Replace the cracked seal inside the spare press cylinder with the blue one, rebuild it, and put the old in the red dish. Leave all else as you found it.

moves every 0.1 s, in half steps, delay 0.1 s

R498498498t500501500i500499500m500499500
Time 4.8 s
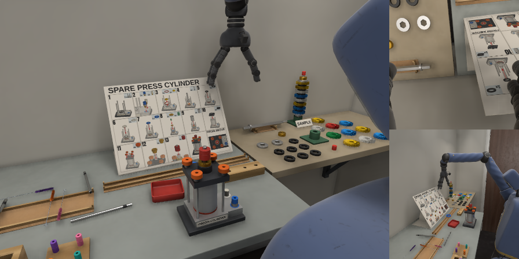C522 R538541491500600500402500480152t500408677i515590678m485590678e610462403

R498490498t500509500i500491500m500491500
R497478496t500512500i500488500m500488500e482492486
R499478496t500511499i500489499m500489499e482490484
R499488496t500508499i500490499m500490499
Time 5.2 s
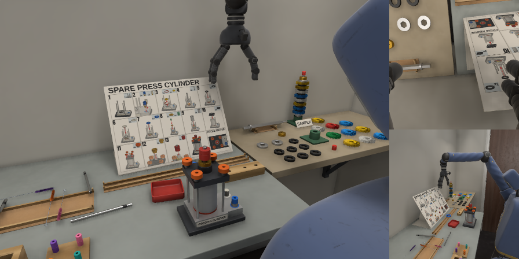C522 R538538491499600500402499480138t500419677i515579679m485579679e609461401

Rt500506500i500489500m500489500
R498498498t500506500i500488500m500488500
Rt500506500i500488500m500488500
Rt500507500i500488500m500488500
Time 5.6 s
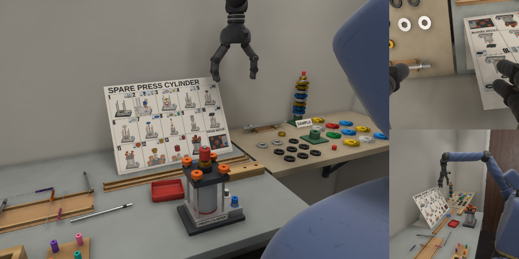C522 R538538491499600500402499480116t500427677i515566678m485566678e608460400

Rt500508500i500488500m500488500
R497496494t500509500i500488500m500488500
Rt500509500i500488500m500488500
R497496494t500509500i500488500m500488500
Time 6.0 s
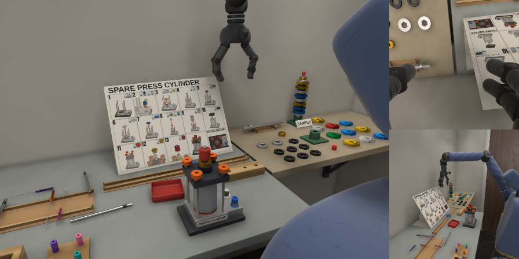C522 R538538491499600500402499480092t500437677i515551678m485551678e608460400

Rt500509500i500488500m500488500
Rt500510500i500488500m500488500
Rt500510500i500488500m500488500
R498490498t500512500i500488500m500488500e495498505
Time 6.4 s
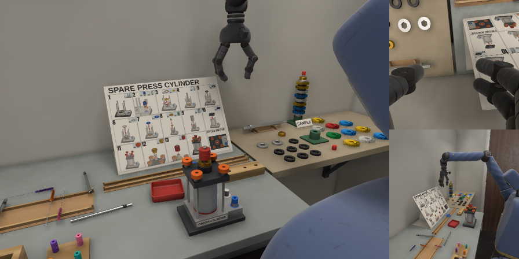C522 R537537490499600500402499480066t500448677i515537678m485537678e608460400

R498474498t500512500i500489500m500489500e495482505
R497458496t500512500i500495500m500495500e494466503
R497448496t500512500i500496500m500496500e492460501
R500446498t500512500e488460500
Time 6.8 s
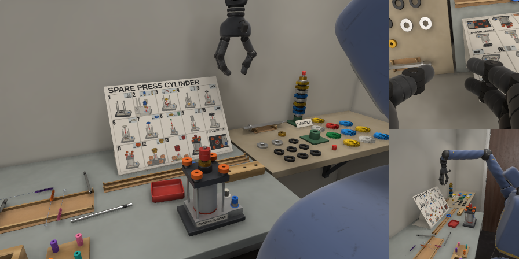C522 R537531490499600500402499480041t500463677i515526678m485526678e607456399

R500452498t500506499i500494499m500494499e492462503
R498460498t500515495i500487496m500487496e499464508
R498472498t500505499i500497499m500497499e508468513
Rt500500501i500505501m500505501
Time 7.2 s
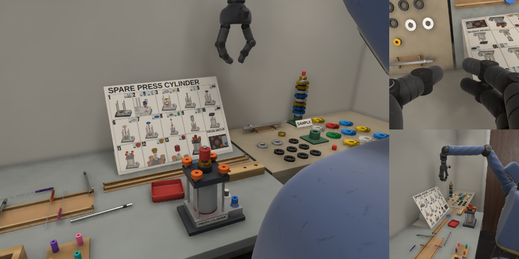C522 R537522491499600500402499480017t500477674i515517676m485517676e607446399

hold
hold
hold
hold
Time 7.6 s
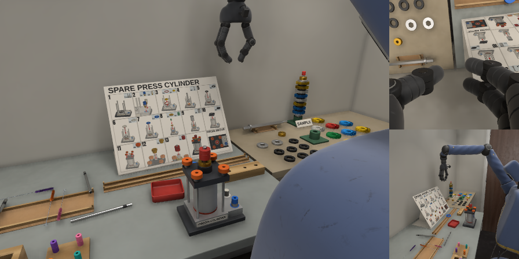C522 R537521491499600500402499480027t500474676i515524678m485524678e608444400

B498500502
B488498514
B473495531
B461493546
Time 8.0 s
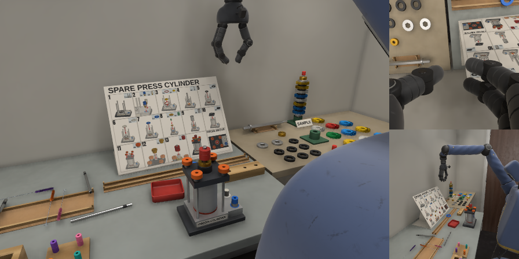C522 R533522487499600499403499477028t500474676i515524678m485524678e607444398

B455492553
R499498496 B458493550
B467494539
B482497521
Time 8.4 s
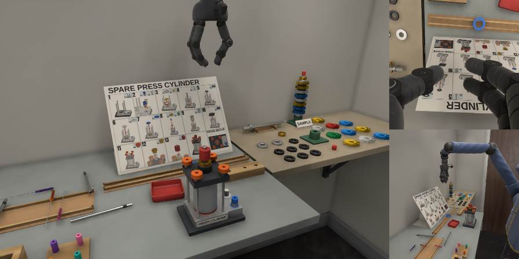C522 R512520461500600500407500463028t500474676i515525678m485525678e598444386

hold
hold
hold
hold
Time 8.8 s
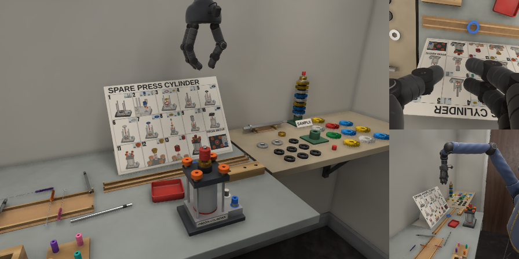C522 R509522459500600499408500461028t500474676i515525678m485525678e595444383

hold
hold
hold
R498500482
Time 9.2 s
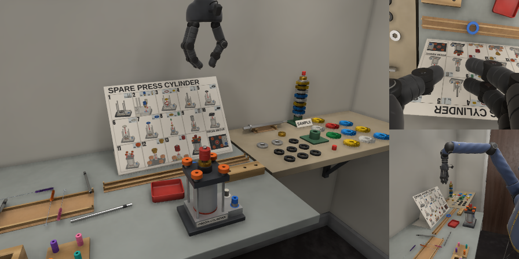C522 R509521458500600500408499461028t500474676i515525678m485525678e596444383

R499502460
R499506434
R498512409500502500500e553492501
R498518391e554482485
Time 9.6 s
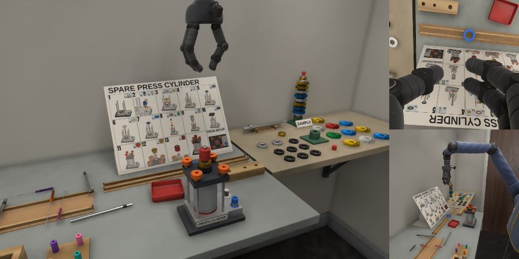C522 R509523448500600500408500461028t500474676i515525678m485525678e602443383

R496520379e553484487
R495518372e551494501
R495520374498502500500e546502510
R498520375e538506511
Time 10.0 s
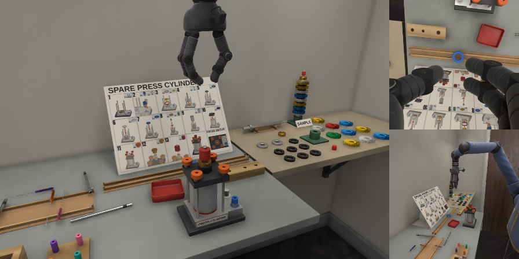C522 R509528422500600501408500462028t500474676i515525678m485525678e614439381

R495520374e530506512
R495520372496502501500e522506513
R495518374
R497518383
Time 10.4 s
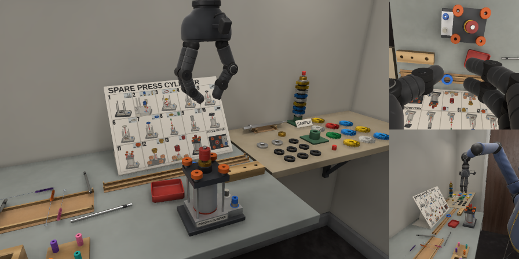C522 R508533395500600501407500463028t500474676i515525678m485525678e621439381

R497516400
R497512428498502500500
R496508452e492514519
R497502474
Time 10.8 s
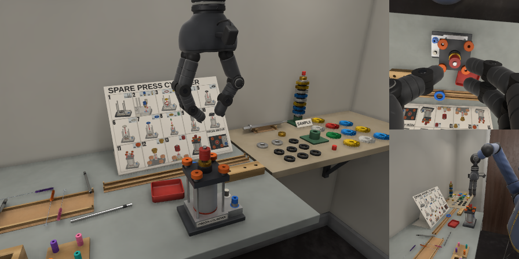C522 R508536376499600501407500464028t500474676i515525678m485525678e621441383

hold
hold
hold
hold
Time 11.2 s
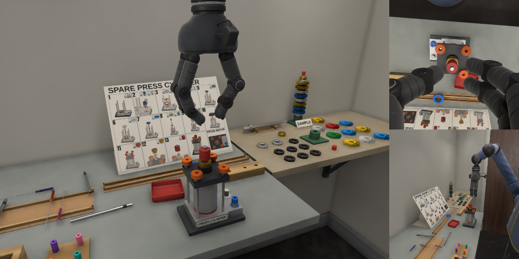C522 R508536374499600500407500464028t500474676i515525678m485525678e621442385

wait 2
R497500496
hold
R500500498
R500498498
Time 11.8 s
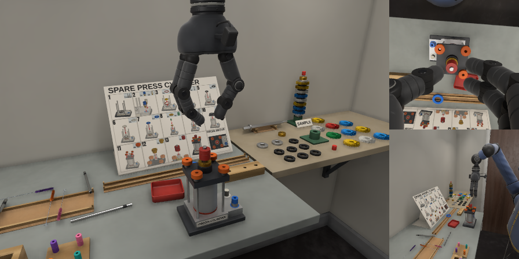C522 R508536374500600500407500464028t500474676i515525678m485525678e620442385

R500500498
R498508500
R497518506
R496532515
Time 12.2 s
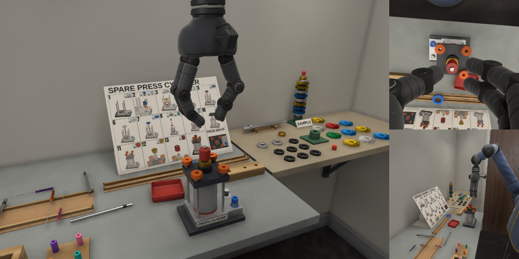C522 R508538375500600500407500464028t500474676i515525678m485525678e620442386

R495546521
R495560525500500500500e489526538
R495566521e487528538
R497560510e489528536
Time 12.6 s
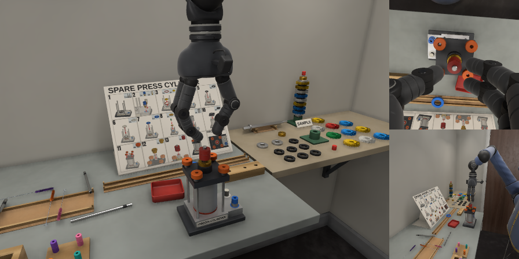C522 R507549380500600500407500464028t500474676i515525678m485525678e618447392

R498550502e492524529
R500536498
R499522496t500503500i500496500m500496500
R500508498t500504500
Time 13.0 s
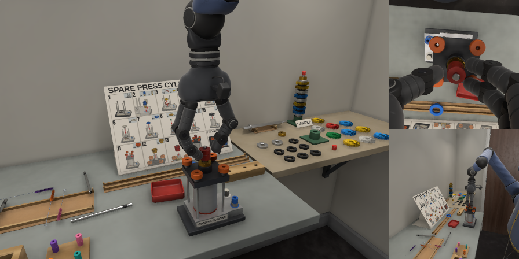C522 R507560382500600500407500464028t500474676i515524678m485525678e616451398

R500502498t500504500i500496500m500496500
Rt500504500i500496500m500496500
Rt500504500i500496500m500496500
Rt500501500i500501500m500496500
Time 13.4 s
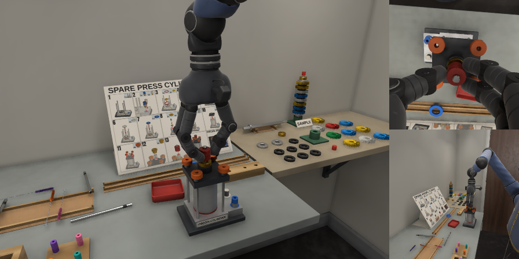C522 R507561382500600500407500464018t500479677i515520678m485519678e615452399

Ri500499500m500499500
Rt500511496i500491497m500492497
Rt500522490i500482493m500485493
Rm500485494
Rt500520491m500485494
Ri500483493
Rt500520491i500482493m500485494
Rt500521491m500484494
Rt500522490
Ri500481493m500483494
Rt500523489m500483493
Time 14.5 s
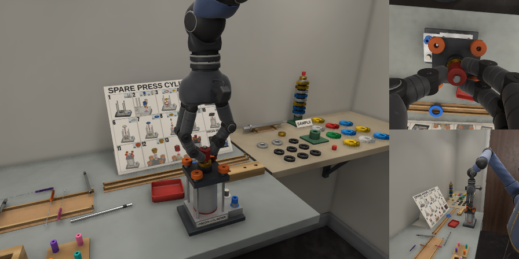C522 R507561382500600500407500464013t500482676i515518678m485516677e616452399

Ri500480492
R499496496t500524489m500482493
Ri500479491m500482492
Rt500525488m500481492
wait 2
R500486498
R500478498
R497472496
R497472496
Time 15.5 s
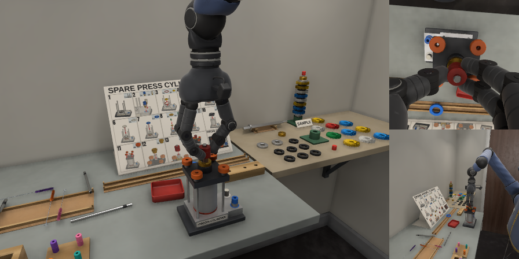C522 R507559382500600500407500464013t500482675i515518678m485516677e616452398

R498472498t500526487i500477490
R500476500t500527486i500476490m500479491
R500486498
hold
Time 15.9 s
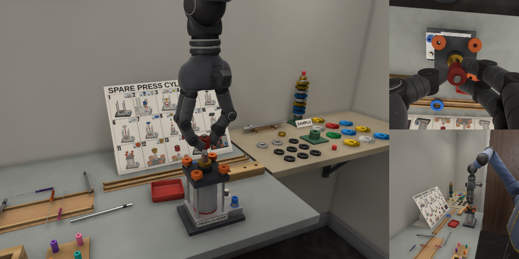C522 R507553382500600500407500464012t500482675i515518678m485516677e617450396

hold
hold
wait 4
R490488501e495494491
R479480507500498500500e484490486
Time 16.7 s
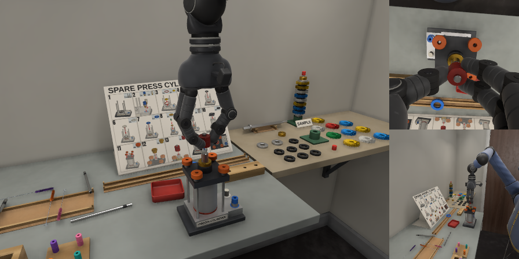C522 R507553382500600500407500464012t500482675i515518678m485516677e617450396

R452496516500494500500e455500494
R423520526500490500500e426510502
R402536537500488500500
R393540542502486500500
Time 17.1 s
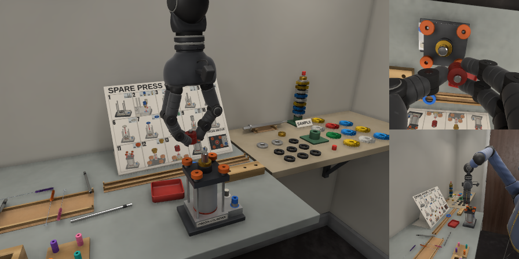C522 R497553386500600499408500460012t500482675i515518678m485516677e607449394

R389540543502486500500
R388542541502486502500e390532492
R390548541503484504500e396536492
R396556540502484502500e397544496
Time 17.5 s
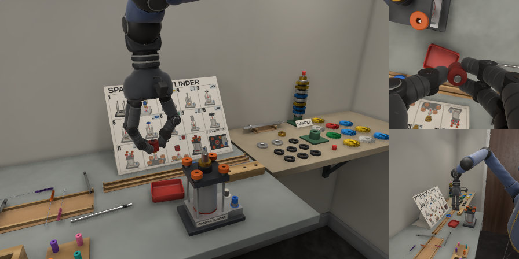C522 R473562395501600499413501451012t500482675i515518678m485516677e583455393

R408574536502486502500e404556507
R423592528503492504500e419562517
R448604519503496504500e441566528
R471604510e458564536
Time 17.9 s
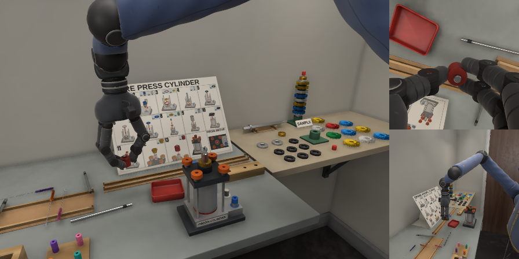C522 R453579403501600499418501443012t500482675i515518678m485516677e562466393

R486590504e474554536
R496568501e486540530
R502544498
R501524496t500520491i500481492m500484493
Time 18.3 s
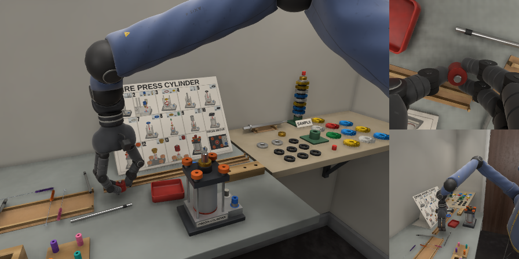C522 R448598405501600500418501442012t500482675i515518678m485516677e555477399

R500508498t500507497i500493498m500494498
Rt500499500i500501500m500501500
Rt500498500i500502500m500502500
Rt500498500i500504500m500503500
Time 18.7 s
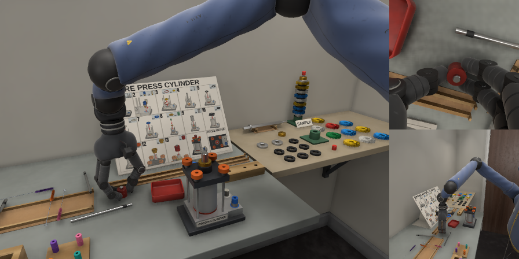C522 R448602405500600500418500442015t500480676i515519678m485517677e555478400

Rt500497500i500504500m500504500
Ri500504500
Ri500504500m500503500
hold
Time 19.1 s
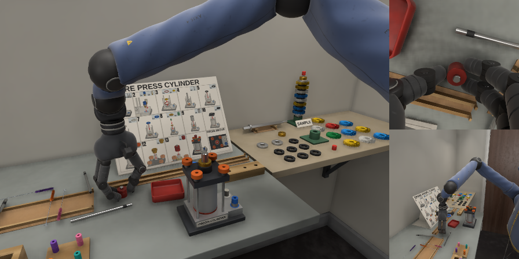C522 R448602405500600500418500442022t500477676i515523677m485521677e555478400

Rt500499499m500502500
Ri500502501
hold
Rt500501500
R500496498m500499500
R500484498
R500466498i500500501m500500501
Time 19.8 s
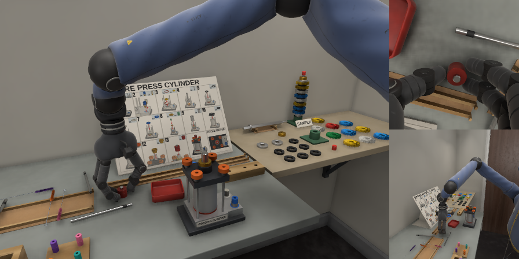C522 R448601405500600500418500442024t500477675i515525678m485522677e555478400

R502440498t500498501i500499500m500502501
R505418495e514462472
R519400491t500497501e528448466
R536392483500498498500t500498501m500501500e542440468
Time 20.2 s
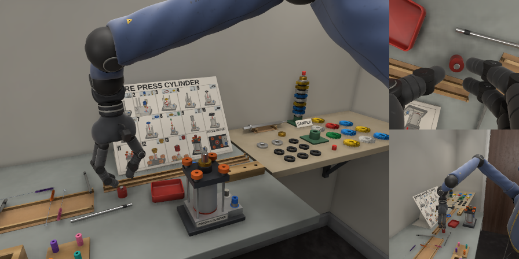C522 R449587405500600500418500442025t500476676i515525678m485524678e558472397

R559400474500482498500e563436474
R580414465500466500500e582434477
R597432459498460498500e597438483
R605446456498462498500e599446487
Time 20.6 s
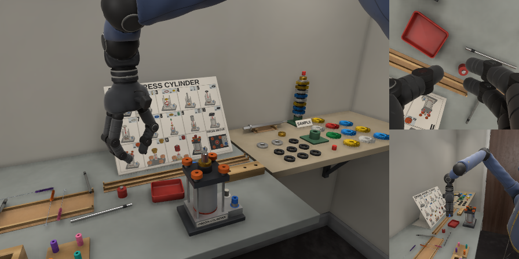C522 R464567399499600501429500429028t500474676i515525678m485524678e573458391

R607454456498462498500e603454486
R607456454498464498500e605458484
R609454451500464498500
R609454451500462498500
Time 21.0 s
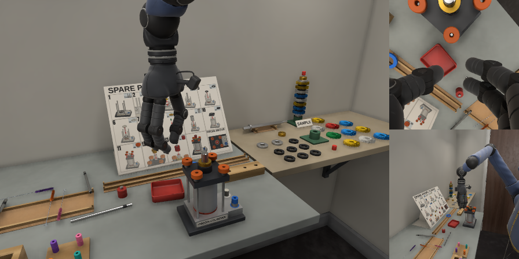C522 R487557389499600500451500413028t500474676i515525678m485524678e597446387

R607460454497456496500
R601474456497452496500e597476473
R582510463497468496500
R559544472
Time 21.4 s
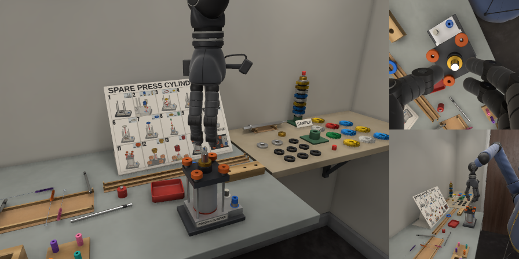C522 R510550380499600501481500402028t500474676i515525678m485524678e621439382

R530552484
R509540493
R501520496
hold
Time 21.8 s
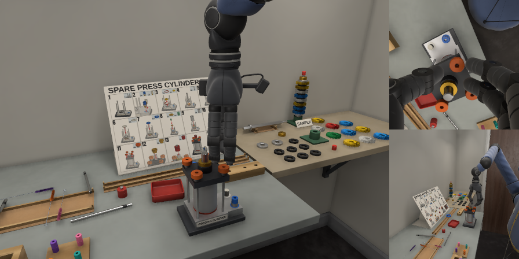C522 R516560378500600500483500401028t500474676i515525678m485524678e625442386

R499498496
hold
hold
R499506496
R499514494
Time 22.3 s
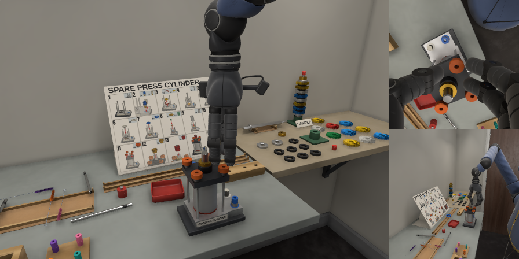C522 R516561378500600499483500401028t500474676i515525678m485524678e625443387

R497522492e493504507
R497524492502500502500e493506509
R499520494e496508513
R499514496e498508512
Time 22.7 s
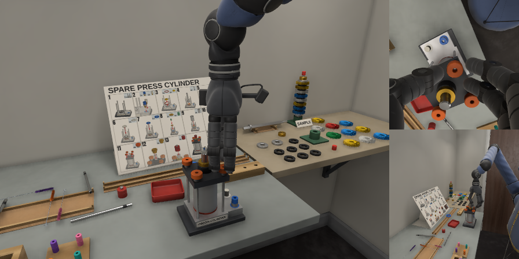C522 R516565377500600500483500401028t500474676i515525678m485524678e623443388

R500508498e499506506
hold
hold
hold
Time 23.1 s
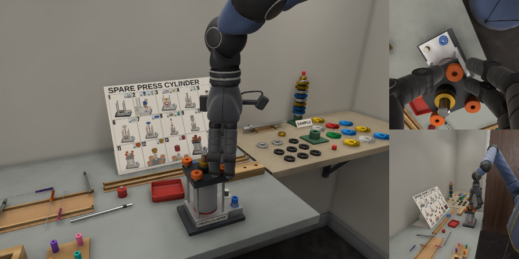C522 R516567377500600500483500401028t500474676i515525678m485524678e623444389

R532500514
R558502525
R540502495e537502503
R503502461500500498500m500490498e491494493
